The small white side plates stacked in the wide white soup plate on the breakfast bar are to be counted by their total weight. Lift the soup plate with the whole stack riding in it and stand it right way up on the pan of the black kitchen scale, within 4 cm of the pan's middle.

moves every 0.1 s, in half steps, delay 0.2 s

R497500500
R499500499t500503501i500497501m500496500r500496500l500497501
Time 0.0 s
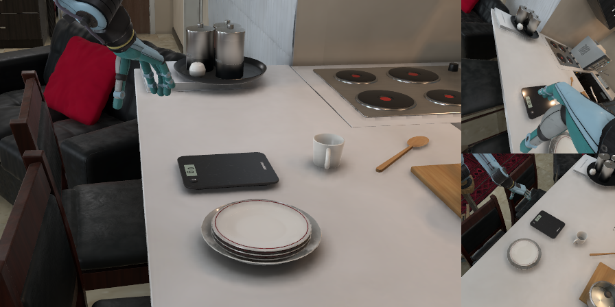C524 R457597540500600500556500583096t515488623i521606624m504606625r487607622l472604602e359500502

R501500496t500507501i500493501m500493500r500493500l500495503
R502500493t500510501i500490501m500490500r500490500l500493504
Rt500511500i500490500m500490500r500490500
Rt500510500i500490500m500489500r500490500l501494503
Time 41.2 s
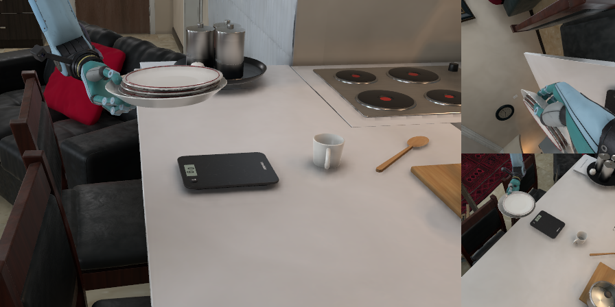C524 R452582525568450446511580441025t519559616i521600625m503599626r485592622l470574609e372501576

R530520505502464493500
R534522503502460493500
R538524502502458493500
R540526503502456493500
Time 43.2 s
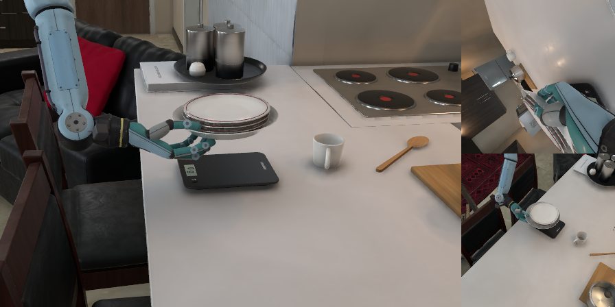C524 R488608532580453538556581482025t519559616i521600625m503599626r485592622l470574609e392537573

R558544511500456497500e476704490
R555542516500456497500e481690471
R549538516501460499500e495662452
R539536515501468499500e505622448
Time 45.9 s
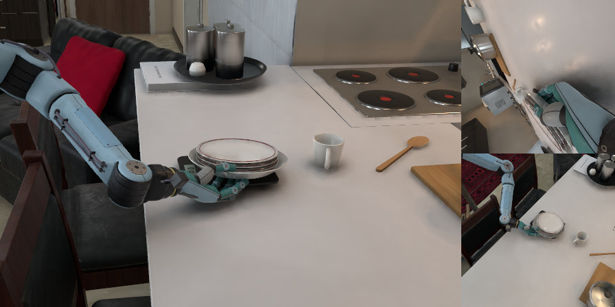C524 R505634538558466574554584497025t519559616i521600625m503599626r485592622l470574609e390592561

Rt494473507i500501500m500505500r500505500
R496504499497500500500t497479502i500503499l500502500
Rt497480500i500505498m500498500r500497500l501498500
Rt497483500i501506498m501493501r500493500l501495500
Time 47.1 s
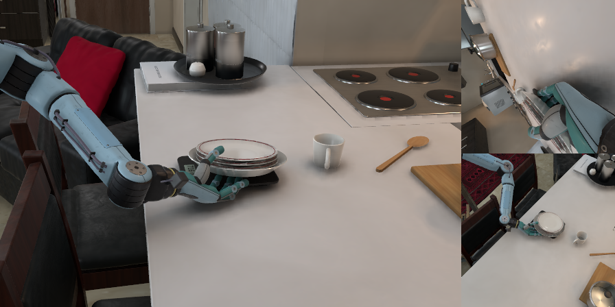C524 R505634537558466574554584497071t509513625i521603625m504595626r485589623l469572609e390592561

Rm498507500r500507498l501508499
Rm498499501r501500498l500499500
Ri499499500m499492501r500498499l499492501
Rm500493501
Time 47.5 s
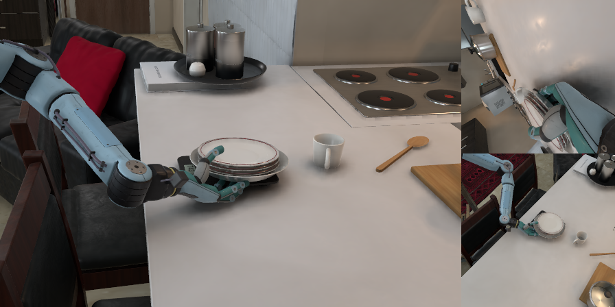C524 R505634537558466574554584496078t509513624i521604625m503609625r484601622l471585608e390592561

Rm500497501l500496500
Rr500502499l500499500
R496500496m499499500
R494500491m499498500r499502499
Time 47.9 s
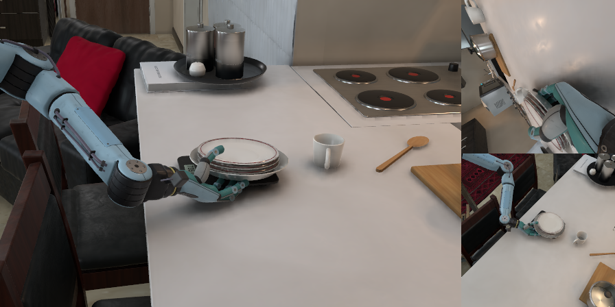C524 R505634538558466574554584496076t509513624i521603625m501605626r485598622l470580608e390592561

R493500482501502499500m499497500
R491500473501504499500m500497501
R491500464l501498500
R491500462501504499500l501497500
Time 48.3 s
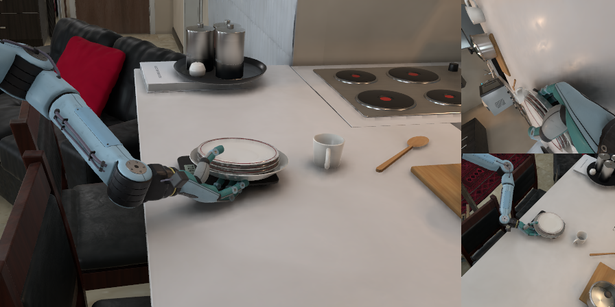C524 R504634537558466574554584497076t509513624i520603625m500605626r484598621l469581608e390592560

R491500462m500498500r500500499l500496500e517502480
R489500460500504500500m499495501r501499500l500497500e523494481
R491500464m499495501l500497500e523492483
R492500472e519496485
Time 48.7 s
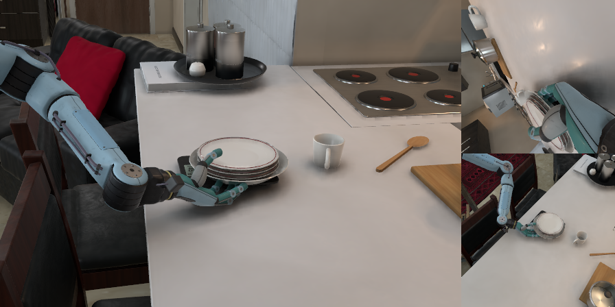C524 R504633532560465572554584496075t509513624i520603625m501603626r484599621l470578608e391593559

R495500483r500500499e513500487
R496500490r500499499
hold
Rr500500499
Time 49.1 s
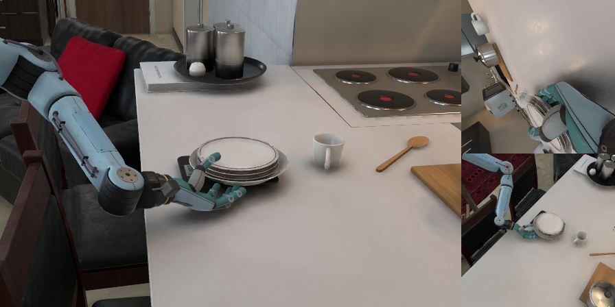C524 R503634527561465572554584495072t509513624i520603625m500599627r485598621l470575608e393591558

hold
Rr500500499
hold
R494498491499502499500r500500499
R493496484499504499500e497516491
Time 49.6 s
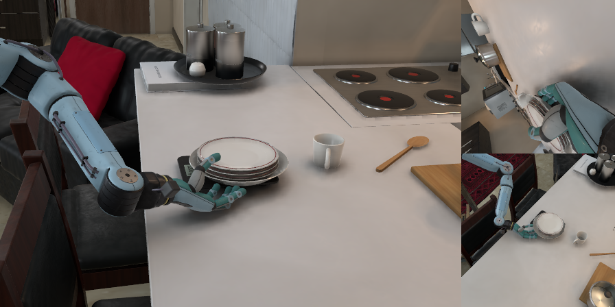C524 R503633527561465571554584495072t509513624i520603625m500599627r485594620l470575608e393591558

R491492473499506499500e497516491
R491486464500508500500e499512493
R489470460501512499500e500498500
R489452460501518499500t501504500e494494511
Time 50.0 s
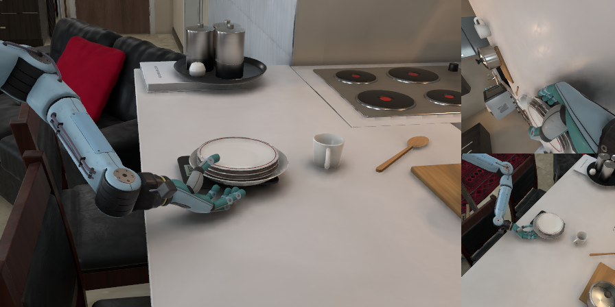C524 R502633524562466570554584494072t509513624i520603625m500599627r485594619l470575608e392592558

R489434463501522499500t501505500e478498521
R489418466500524500500t501505500e470498529
R489414469500526500500t501504500e475484532
R491414473500524500500e484468532
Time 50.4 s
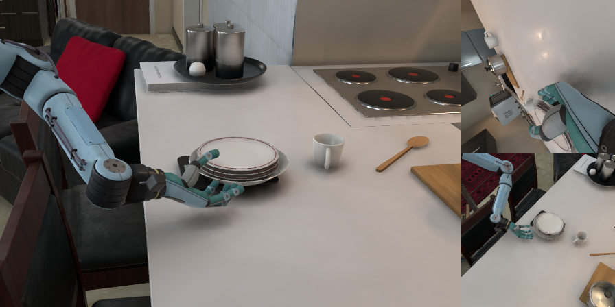C524 R501626518568465564553584489069t510517624i520603625m500599627r485594619l470575608e391592560

R492424477501522499500e492464530
R492436480501518499500e490480521
R493450484501514499500e486500511
R493464490501510499500e482516504
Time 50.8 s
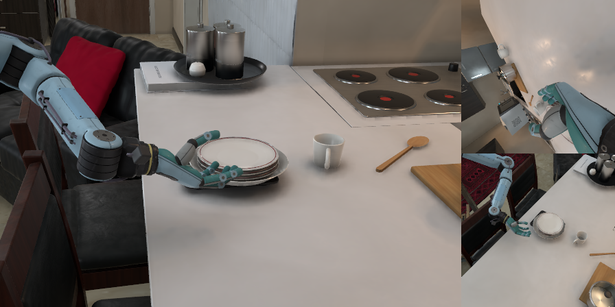C524 R501613514576466555551584483066t510520624i520603625m500598627r485594619l470575608e387588565

R494476494e487516498
R496488496499504499500
hold
hold
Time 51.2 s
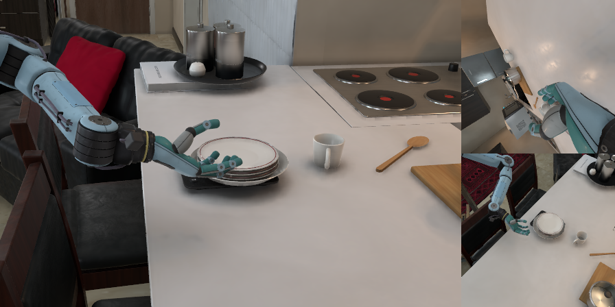C524 R500607512579465551550584480066t510520624i520603625m500598627r485594619l470575608e383589567

hold
hold
hold
hold
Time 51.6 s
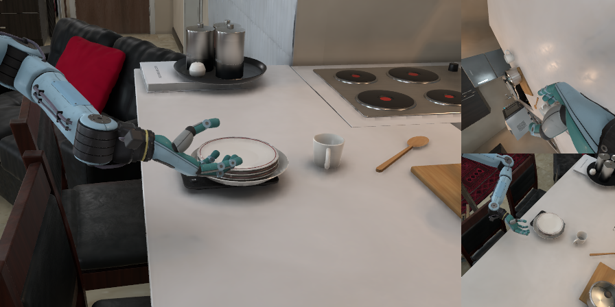C524 R500607512579465551550584479066t510520624i520603625m500598627r485594619l470575608e383589567

R496500499
hold
hold
hold
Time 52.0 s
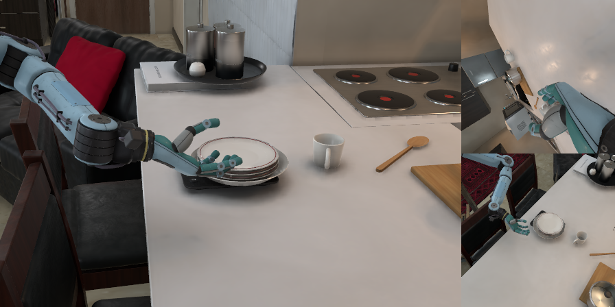C524 R500607512579465551550584479066t510520624i520603625m500598627r485594619l470575608e383589567

done
